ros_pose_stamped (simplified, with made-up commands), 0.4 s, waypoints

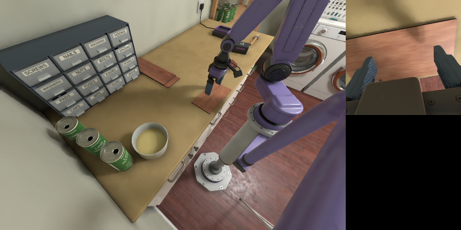R 280 9 45, 0 0 -100, 13 -99 0, 94. Camera 35 493 501, 44 -38 -82, -65 -76 0
pose: {position: {x: 0.2804, y: 0.0092, z: 0.0449}, orientation: {x: -0.998, y: -0.065, z: 0.001, w: 0.001}}
gripper: {position: 0.0940}

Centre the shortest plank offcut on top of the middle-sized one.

pose: {position: {x: 0.2779, y: 0.0076, z: 0.0172}, orientation: {x: -0.998, y: -0.065, z: 0.000, w: 0.001}}
